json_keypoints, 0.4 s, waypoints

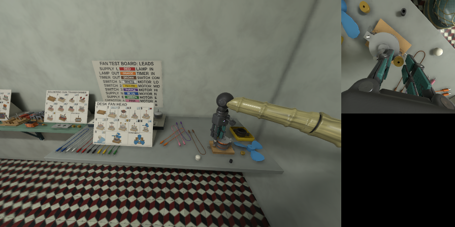R 722 -287 110, 0 0 -100, -32 95 0, 32. Base. Camera 142 -1 559, 89 1 -46, 1 -100 0
{"arm": {"points": [722.7, -287.7, 230.3, 730.7, -312.3, 110.2, 714.0, -262.6, 110.4]}, "base": [0.0, 0.0, 0.000]}

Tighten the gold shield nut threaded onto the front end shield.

{"arm": {"points": [722.4, -286.8, 230.4, 732.2, -301.1, 110.3, 711.5, -272.2, 110.5]}, "base": [-0.1, 0.0, 0.000]}
